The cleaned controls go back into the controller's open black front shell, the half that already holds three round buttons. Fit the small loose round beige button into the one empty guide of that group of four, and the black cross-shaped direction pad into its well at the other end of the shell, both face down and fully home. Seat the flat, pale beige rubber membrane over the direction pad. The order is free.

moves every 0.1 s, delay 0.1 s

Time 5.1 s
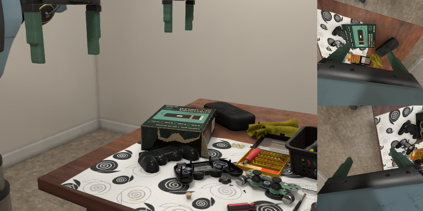C516 R463520393500600500552500585110e397477361 L514516504501600500553500585110e466459561

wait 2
L500499500499499500500
L500498501499497499500
L500497502498495498500
L500497502497494497500e494499508
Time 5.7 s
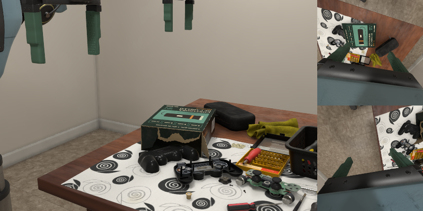C516 R463520393500600500552500585110e397477361 L514515504502600498550501587110e466459561

L500496503495492497500
L500495504494490497500e490500512
L501496508494488497500e489501514
L504496514494487496500e489506518
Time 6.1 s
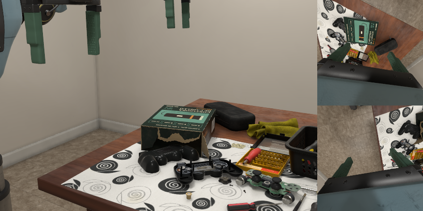C516 R463520393500600500552500585110e397477361 L514514506507599491538505592110e463459566

L508498521493486497500e489513522
L510502526492485498500e489519524
L511506528492485498500e489524524
L510509526492485498500e490528523
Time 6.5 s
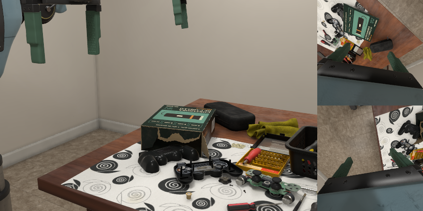C516 R463520393500600500552500585110e397477361 L518514515514597482518515597110e458465575

L509513522491485499500e491531521
L509516516490486500500
L509520509490487500500
L509522501490488501500
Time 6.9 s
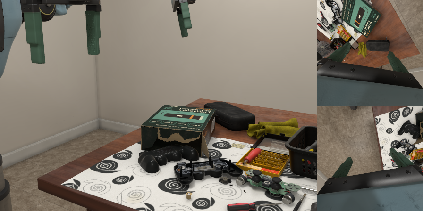C516 R463520393500600500552500585110e397477361 L521518523519594473500527596110e454478584

L508522491489490502500
Re499500500 L508521481489491502500e508539497
L508519471489493502500e513541491
L508515461489495501500e517539484
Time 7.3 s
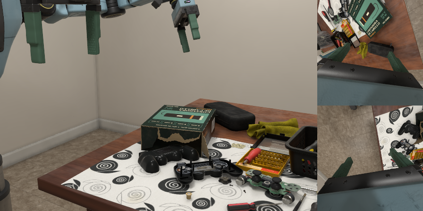C516 R463520393500600500552500585110e397477361 L525529517522589460483544588110e456496586

L507512452490497501500e520535478
L505505444491499500500e523528473
L503498437492501499500e525522468
L499492433492502498500e526518463
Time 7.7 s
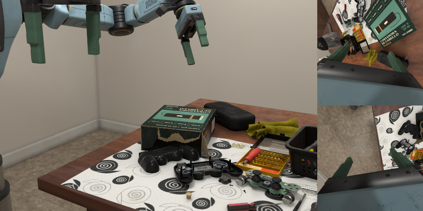C516 R463520393500600500552500585110e397477361 L528532499522583449479555581110e465511576

L496487431494504497500e526511460
L493492434499505497500e527505454
L492503439508506496500e526501450
L492513447516506494500e524495446
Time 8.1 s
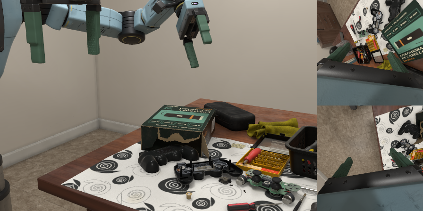C516 R463520393500600500552500585110e397477361 L526529466522580444487560579110e477517558

L493512454519506491500e520490447
L492506459519505489500e515487450
L491500461517504488500e512482450
L490495463515503487500e508481454
